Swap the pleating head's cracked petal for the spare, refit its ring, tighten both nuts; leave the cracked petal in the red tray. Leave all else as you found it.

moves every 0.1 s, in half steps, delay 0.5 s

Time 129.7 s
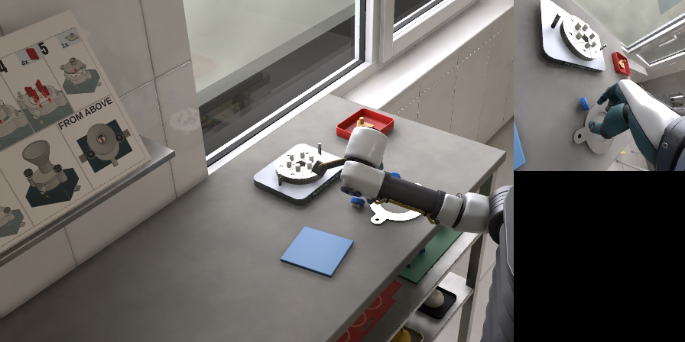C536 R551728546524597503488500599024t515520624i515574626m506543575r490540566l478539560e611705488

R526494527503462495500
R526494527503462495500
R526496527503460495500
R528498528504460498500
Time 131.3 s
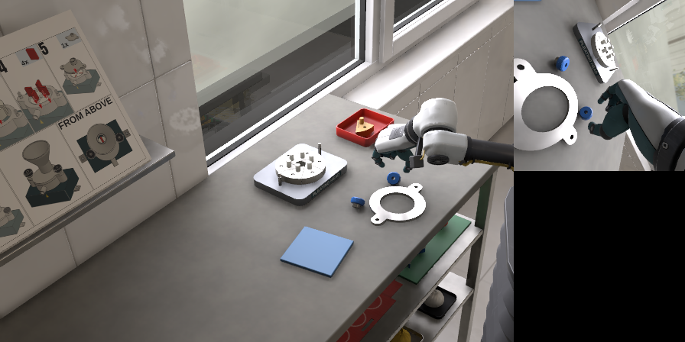C536 R570728568516593533410500544028t515517624i515577626m506543575r490540566l478539560e660699524

hold
hold
R498498499
hold
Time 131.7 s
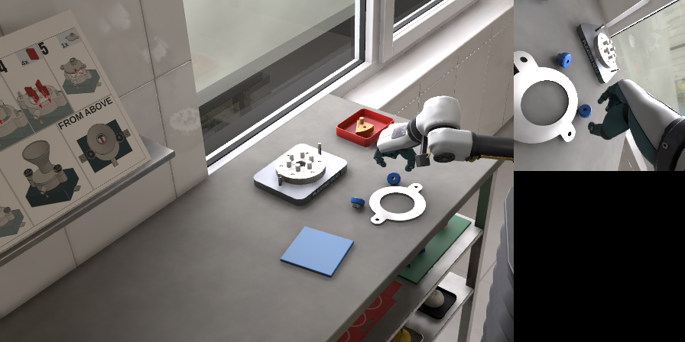C536 R571728569516593534409500540028t515517624i515577626m506543575r490540566l478539560e663696527

R497498498
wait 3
R496506500510510494500
R494516499520518489500
R490522494527524486500
R491522492527524486500
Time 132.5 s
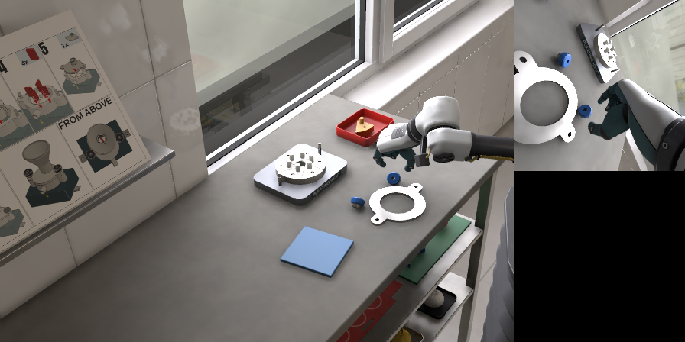C536 R571728569516593534409500541028t515517624i515577626m506543575r490540566l478539560e662696527

R491522495524522486500
R495522497519518488500
R497524498511510493500
R498522499
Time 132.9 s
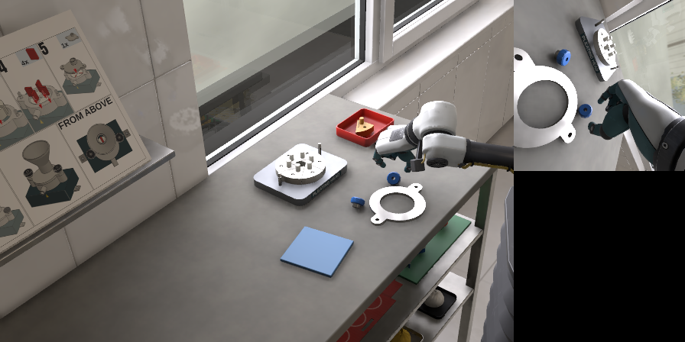C536 R571729570521590539411501546028t515517624i515577626m506543575r490540566l478539560e657702519

R501514498
R501504498
hold
Rt500505500i500494500
